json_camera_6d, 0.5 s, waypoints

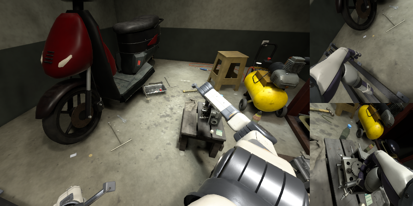R 373 34 882, 7 77 63, 85 -38 38, 0, tips 18 35 106, 19 55 108, 7 44 67, -9 40 60, -21 40 55. L -238 351 435, 0 81 59, 69 43 -58, 96, tips 15 12 123, 21 -106 124, 4 -106 125, -13 -107 122, -28 -104 102. Base. Camera 888, 0 -81 -59
{"right": {"position": [0.373, 0.034, 0.882], "rotation": [-0.529, -0.509, 0.679, 0.846, -0.378, 0.376], "gripper": 0.000, "thumb": [0.018, 0.035, 0.106], "index": [0.019, 0.055, 0.108], "middle": [0.007, 0.044, 0.067], "ring": [-0.009, 0.040, 0.060], "little": [-0.021, 0.040, 0.055]}, "left": {"position": [-0.238, 0.351, 0.435], "rotation": [0.720, -0.410, 0.561, 0.694, 0.426, -0.580], "gripper": 0.096, "thumb": [0.015, 0.012, 0.123], "index": [0.021, -0.106, 0.124], "middle": [0.004, -0.106, 0.125], "ring": [-0.013, -0.107, 0.122], "little": [-0.028, -0.104, 0.102]}, "base": [0.000, 0.000, 0.000]}

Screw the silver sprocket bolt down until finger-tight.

{"right": {"position": [0.372, 0.036, 0.882], "rotation": [-0.078, -0.628, 0.775, 0.994, -0.104, 0.016], "gripper": 0.000, "thumb": [0.019, 0.043, 0.102], "index": [0.021, 0.045, 0.103], "middle": [0.007, 0.044, 0.063], "ring": [-0.010, 0.041, 0.057], "little": [-0.021, 0.040, 0.052]}, "left": {"position": [-0.238, 0.351, 0.436], "rotation": [0.720, -0.410, 0.560, 0.694, 0.425, -0.581], "gripper": 0.096, "thumb": [0.015, 0.012, 0.123], "index": [0.021, -0.106, 0.124], "middle": [0.004, -0.106, 0.125], "ring": [-0.013, -0.107, 0.122], "little": [-0.028, -0.104, 0.102]}, "base": [0.000, 0.000, 0.000]}
